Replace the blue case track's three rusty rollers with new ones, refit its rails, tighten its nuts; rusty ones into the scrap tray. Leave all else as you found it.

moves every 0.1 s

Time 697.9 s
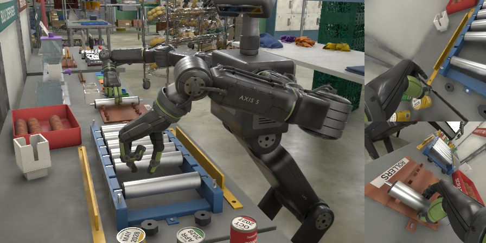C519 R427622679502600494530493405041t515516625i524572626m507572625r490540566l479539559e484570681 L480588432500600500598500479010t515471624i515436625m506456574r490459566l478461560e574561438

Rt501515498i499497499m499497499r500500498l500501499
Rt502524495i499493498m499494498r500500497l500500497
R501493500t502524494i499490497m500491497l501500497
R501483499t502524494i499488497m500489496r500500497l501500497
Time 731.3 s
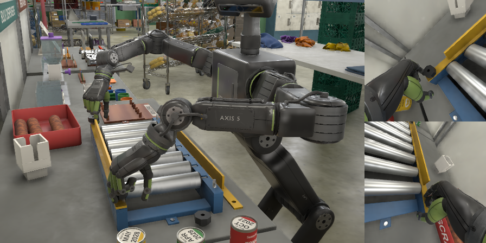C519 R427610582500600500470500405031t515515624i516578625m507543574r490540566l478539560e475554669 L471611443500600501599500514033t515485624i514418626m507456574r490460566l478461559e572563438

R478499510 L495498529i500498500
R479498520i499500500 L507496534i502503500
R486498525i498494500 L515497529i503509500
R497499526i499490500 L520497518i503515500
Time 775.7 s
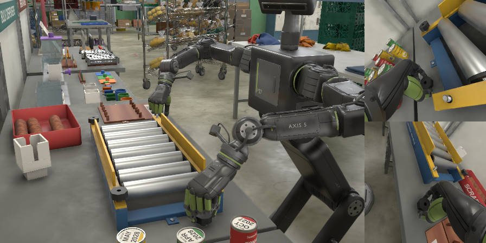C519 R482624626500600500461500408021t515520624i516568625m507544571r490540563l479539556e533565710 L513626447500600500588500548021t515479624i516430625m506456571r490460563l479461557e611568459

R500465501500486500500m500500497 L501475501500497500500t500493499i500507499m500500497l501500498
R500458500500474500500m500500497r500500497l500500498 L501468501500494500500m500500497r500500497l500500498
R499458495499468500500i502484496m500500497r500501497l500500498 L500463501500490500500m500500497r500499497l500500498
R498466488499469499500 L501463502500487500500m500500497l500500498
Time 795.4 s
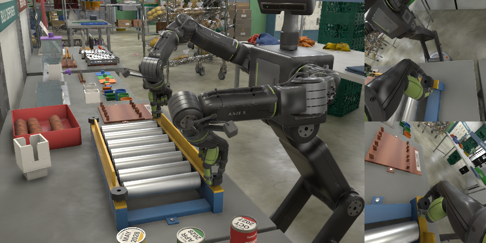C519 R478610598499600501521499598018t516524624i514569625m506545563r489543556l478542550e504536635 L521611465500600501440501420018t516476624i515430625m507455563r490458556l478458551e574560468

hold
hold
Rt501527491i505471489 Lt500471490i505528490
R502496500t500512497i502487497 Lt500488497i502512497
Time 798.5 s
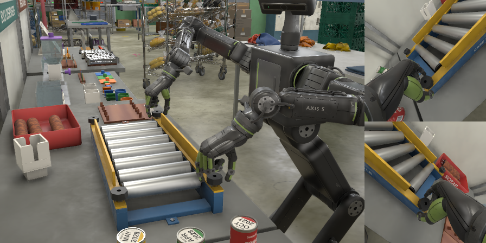C519 R478610597500600500411500454030t515516624i515577625m506543574r490540566l478539559e513541682 L521611466500600500600500505030t515485624i515422625m506456574r490460566l479461560e622567460

Ri500495500 Li500505500
Rt500504500i500495500 Lt500496500i500505500
Ri500495500 Lt500496500i500505500
Rt500503500i500495500 Lt500496500i500505500
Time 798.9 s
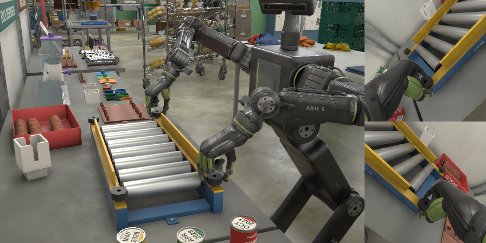C519 R478610597500600500411500454022t515521624i515572625m506543574r490540566l478539559e513541682 L521611466500600500600500505023t515480624i515427625m506457574r490460566l479461560e622567460

Rt500504500i499500500 Lt500496500i500501500
Rt500509499i501489498m500500499r500500499 Lt499500500i500501500
Rt501522494i503477493m500500497r500500497l501501498 Lt500489497i501513497m500500499r500500498l500500499
Rt503532489i505466487 Lt502477493i504526492m500500497r500500497l501500497
Rm500500497r500500497l501501497 Lt503467488i505535487
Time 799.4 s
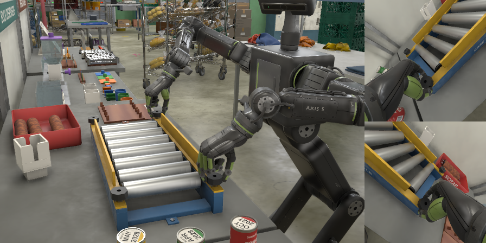C519 R478610597500600500411500454018t516524624i518569626m506543572r490540563l479540557e513541682 L521611465500600500600500505018t515476624i516429625m506456572r490460564l479461558e622567460

Rt503533488i504466486m500500497r500500497 Li505533487m500500497r500500497l501499497
R501499500500507500500m500500497l500500498 L501499502500508500500m501500497r500500497l501499497
R502499500500522500500m500500497r500500497l500500498 L501499502500524499500t505468488m501500497
R501499500500535500500 L501499501500537499500m500500497r500500497l500500498
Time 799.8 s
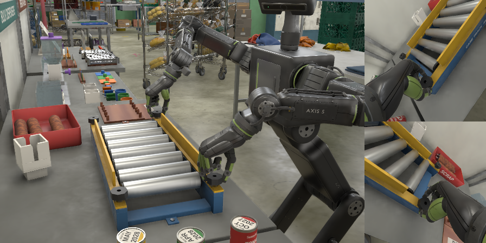C519 R479610597500600500405500467017t513524624i519569626m506543568r490540561l479540555e512540679 L521611466500600500599500489017t514475624i516430625m507456569r491460561l480460555e621566460

R500499501500541501500t507532488m500500497r500501497l500501498 L501499500500542500500t506468488m500500497l500500498e482490499
R500499502501542501500t512532488m500500497r500501497l500501498 L501499501499544500500m500500497r499500497l500500498
R500498503501543500500t517533488m500500497l500501498e490491458 L501499501499544500500
R500498504500539500500 L501499502500539500500t502469488m500499497r500499498l500499499
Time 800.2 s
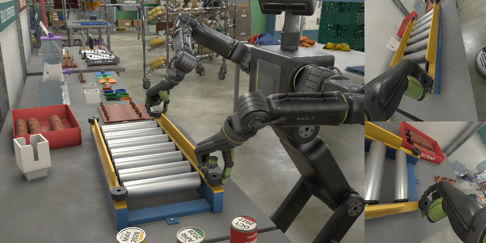C519 R478610597500600500406500534016t507525623i521568626m506544565r490541557l478541552e507536663 L521611465500600500569500427017t517475624i515430625m507456565r490460558l479460552e611562460

R501499502500484500500t519533488m500501498r500501499l500501498 L501498502500484500500
R502499501500468500500
L502497503499481502500m500499499r499499499l500499499
Rm500501499r500501499
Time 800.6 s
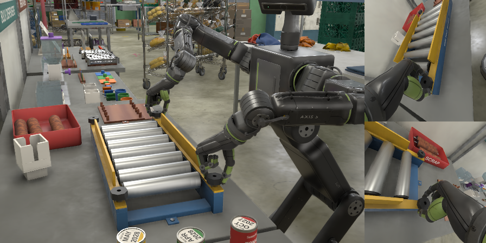C519 R478610598500600500401500513018t516524624i519569626m506545563r490542557l478542551e507537667 L521611466501600500583499443018t513476624i515430625m507455563r490459557l479459551e614563460

Lt507467488i505532488r499499499
Rt505518495i499481494 L500498501500509500500
Rt501500500i501500500m500499501r500499501 L500498501500526500500
Rt501498500i501502500 L501498501500539500500r500498499
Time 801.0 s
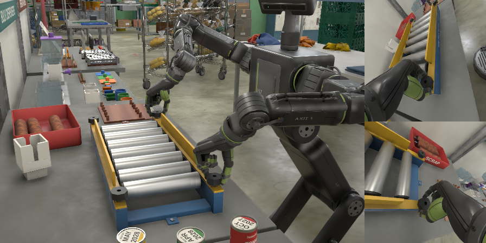C519 R478610597500600500401500513020t514523624i519571626m506545563r490542556l478542551e507537667 L521611465501600500566500425018t517476624i514430625m507455562r490458556l478459551e610562460

Rt501496500i501504500 L501498502499543500500e461490503
Rt502489500i500509500m500500503r500499502l500499501 L501499502499544500500t502468488
Rt501490500i498510500m500500506l501498505 L501498502499544500500
Rt500495500i497504500m500500506r500499506l500499504 L501498502500544500500
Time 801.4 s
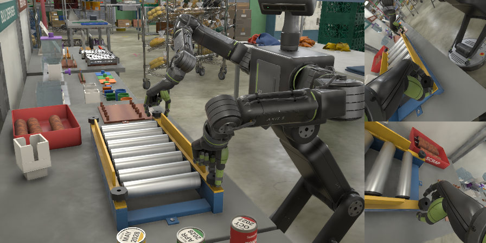C519 R478610597500600500401500513034t516513624i518580626m506544567r490540558l478540553e507537667 L521611465500600500507500400018t517476624i514430625m507455562r490457556l478459551e593560462

Rt499500500i497500500m500500506r500500504l501498504 L501498501500544500500
Rt499502500i497498499m500499505r500500503l501499504 L501498501499544500500e461495514
Rr500500502l501499504 L501498502499543500500
Rm500500503r500500502 L501498502499534499500
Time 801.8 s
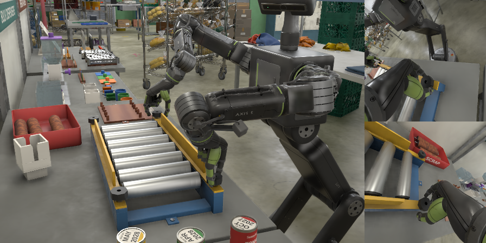C519 R478610597500600500401500513032t515514624i515578625m506543573r490540563l479539558e507537667 L521611466499600500447500415018t520476624i514431625m507455562r490457556l478459551e577558467

Rt500501500r500500502 L502498501500517499500t499467488
Rr500500502l500500501 L502498501
Rr500500502
Lt496467488
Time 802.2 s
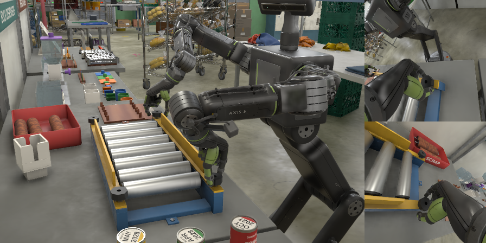C519 R478610597500600500401500513031t515515624i515578625m506544574r490540565l479539559e507537667 L521611466500600500440500420018t520476624i514431625m507455562r490457556l478459551e574559468

hold
hold
R500499501
Lt496467488i506532487
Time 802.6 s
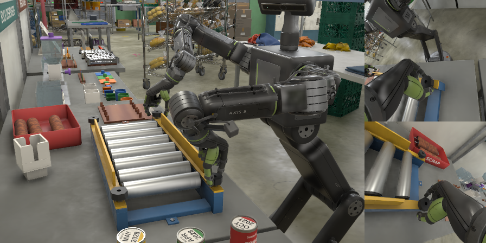C519 R478610597500600500401500513031t515515624i515578625m506544574r490540566l479539560e507537667 L521611466500600500440500420018t519476624i514430625m507455562r490457556l478459551e574559468

hold
hold
Rt500494500i500506500 Lt497483496i503517496
R501498501 L502497501t501500500i500501500
